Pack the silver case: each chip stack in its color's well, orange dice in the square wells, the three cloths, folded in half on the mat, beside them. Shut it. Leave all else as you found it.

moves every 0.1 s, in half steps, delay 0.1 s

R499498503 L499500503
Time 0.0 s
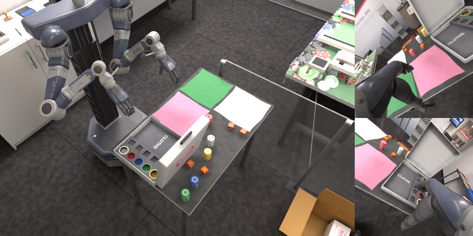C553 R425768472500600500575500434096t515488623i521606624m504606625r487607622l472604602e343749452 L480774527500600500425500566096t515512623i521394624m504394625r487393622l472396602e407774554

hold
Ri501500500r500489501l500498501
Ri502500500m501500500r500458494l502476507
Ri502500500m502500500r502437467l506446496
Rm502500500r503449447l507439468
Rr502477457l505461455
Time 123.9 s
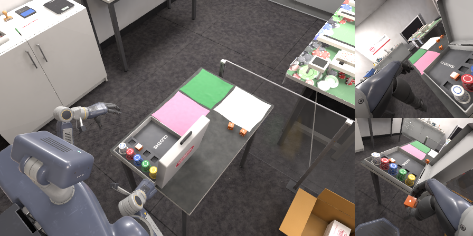C553 R453789364480597513555500584026t515524625i524565625m506564625r490542556l478542551e492781284 L409767450529594519421534449096t515512623i521394624m504394625r487393622l472396602e368786380

hold
hold
R488498511501500502500
R474498524505502504500
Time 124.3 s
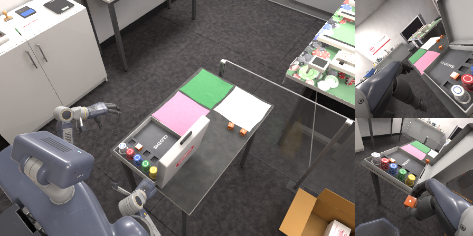C553 R453789364479597513555500584026t515524625i524565625m506564625r490542556l478542551e489782283 L409767450529594519421534449096t515512623i521394624m504394625r487393622l472396602e368786380

R461496538505502506500m500493498r500501500
R451494550506502508500
R444494553506504508500
R447494554506504508500
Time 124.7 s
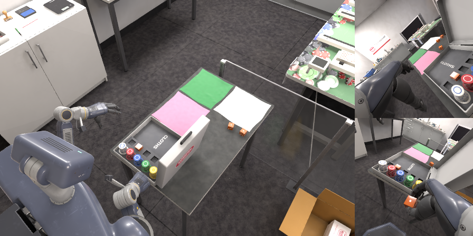C553 R443788374474595517556500583026t515524625i524565625m507564626r490543556l478542551e473787288 L409767450529594519421534449096t515512623i521394624m504394625r487393622l472396602e368786380

R447494554507502510500e392498517
R449494553509504509500e414492522
R457494547508504507500e431488520
R464496539505502506500e447488516
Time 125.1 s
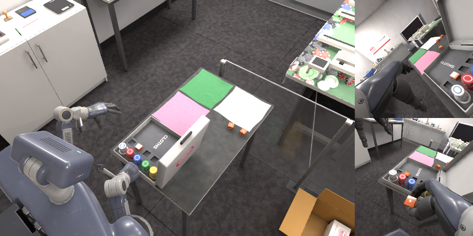C553 R431787387469592522558500581026t515524625i524565625m507564626r490543556l478542551e448788292 L409767450529594519421534449096t515512623i521394624m504394625r487393622l472396602e368786380

R472496528505502504500
R481496519505502504500
R488498508
R498498501
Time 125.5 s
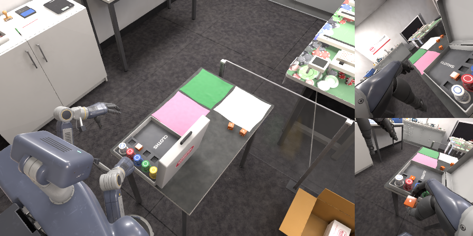C553 R425787393466591525559500581026t515524625i524565625m507564626r490543556l478542551e438785295 L409767450529594519421534449096t515512623i521394624m504394625r487393622l472396602e369786380

hold
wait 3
R500500496
hold
R503500496
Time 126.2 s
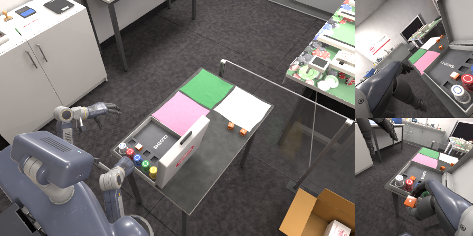C553 R425787393466591525559500581026t515524625i524565625m507564626r490543556l478542551e438785295 L409767450529594519421534449096t515512623i521394624m504394625r487393622l472396602e369786380

hold
hold
hold
R501500515502500504500
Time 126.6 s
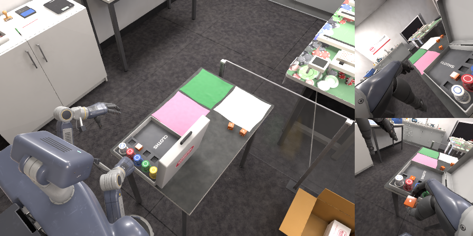C553 R425787393466591525559500581026t515524625i524565625m507564626r490543556l478542551e438785295 L409767450529594519421534449096t515512623i521394624m504394625r487393622l472396602e369786380

R505500536503498505500
R509500556506496508500
R512500571508496512500e469484545
R513500577507498514500e471480553
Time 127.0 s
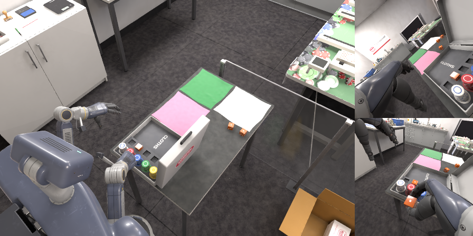C553 R426787403460588526557501582026t515524624i524565625m507564626r490543556l478542551e433783299 L409767450529594519421534449096t515512623i521394624m504394625r487393622l472396602e369786380

R513498579509498513500e473478557
R513498577509496513500e478476558
R513500577509496513500e475468560
R513500579509496513500e472462564
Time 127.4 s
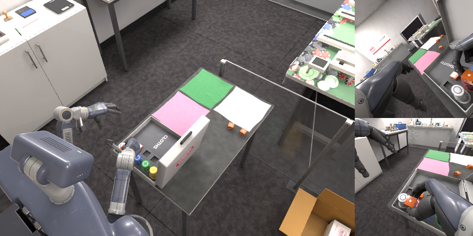C553 R429787421451582529555503584026t515524624i524565625m507564626r490543556l478542551e427778312 L409767450529594519421534449096t515512623i521394624m504394625r487393622l472396602e369786380

R513504577508498512500e477460564
R512524568507498510500e487466554
R512542554506498508500e502478539
R512552532505500504500e501486524
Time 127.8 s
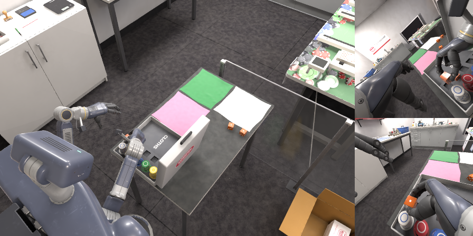C553 R431791438443576532552504585026t515524624i524565625m507564626r490543556l478542551e422770325 L409767450529594519421534449096t515512623i521394624m504394625r487393622l472396602e368786380

R509552513e500494509
R504544503
R503530501
R504516498
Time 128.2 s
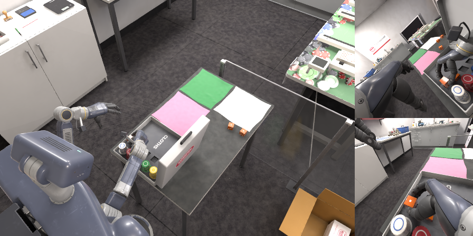C553 R432801442442575533552503585026t515524624i524565625m507564626r490543556l478542551e423768328 L409767450529594519421534449096t515512623i521394624m504394625r487393622l472396602e369786380

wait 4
R499498498
hold
hold
hold
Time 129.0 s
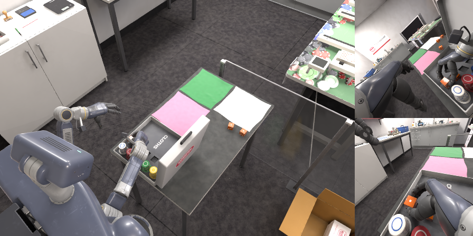C553 R433803442442575533552503585026t515524624i524565625m507564626r490543556l478542551e423769328 L409767450529594519421534449096t515512623i521394624m504394625r487393622l472396602e369786380

hold
R499500498
R498504496499500498500
R500506496
R501508497
R501508497
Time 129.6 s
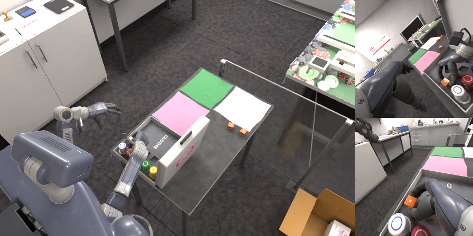C553 R432804442443575532552503585026t515524624i524565625m507564626r490543556l478542551e423769328 L409767450529594519421534449096t515512623i521394624m504394625r487393622l472396602e369786380

R501506497
R501504497
R501502497
R499502498
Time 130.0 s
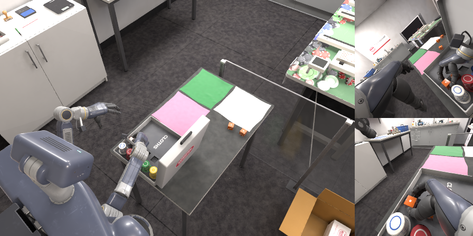C553 R433806442443575532552503585026t515524624i524565625m507564626r490543556l478542551e424769328 L409767450529594519421534449096t515512623i521394624m504394625r487393622l472396602e369786380

hold
hold
Rt502511498i499494499m499494498
Rt501504499i500498499m500498499
Rt500499500i500501500m500501500
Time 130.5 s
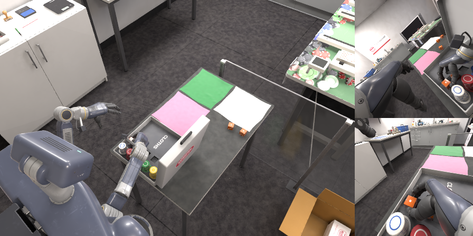C553 R432806442443575533552503585026t515524625i524565626m507564626r490543556l478542551e424769328 L409767450529594519421534449096t515512623i521394624m504394625r487393622l472396602e369786380

Rt500498500i500502500m500502500
Rt500497500i500504500m500504500
Rt500496500i500504500m500505500
Rt500497500m500505500
